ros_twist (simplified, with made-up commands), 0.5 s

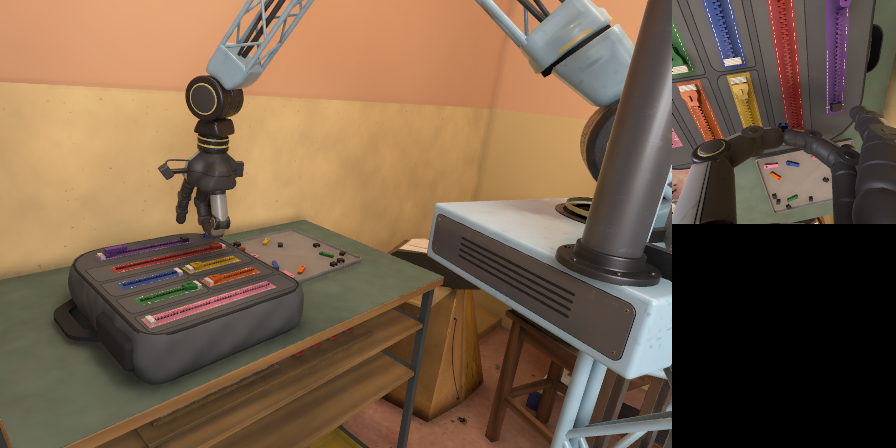R 603 459 856, 10 2 -99, 98 16 10, 0, tips 0 -12 158, 30 94 176, 0 8 161, -30 96 176. Base. Camera -307 629 1184, 85 -44 -30, -43 -90 9

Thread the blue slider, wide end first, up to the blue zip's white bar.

twist: {linear: {x: -0.147, y: 0.225, z: -0.001}, angular: {x: 0.01, y: 0.00, z: 0.23}}
gripper: {position: 0.000}
thumb: {thumb_x: 0.000, thumb_y: 0.000, thumb_z: 0.000}
index: {index_x: 0.000, index_y: 0.000, index_z: 0.000}
middle: {middle_x: 0.000, middle_y: 0.000, middle_z: 0.000}
ring: {ring_x: 0.000, ring_y: 0.000, ring_z: 0.000}
cmd_vel: {linear: {x: 0.000, y: 0.000}, angular: {z: 0.000}}
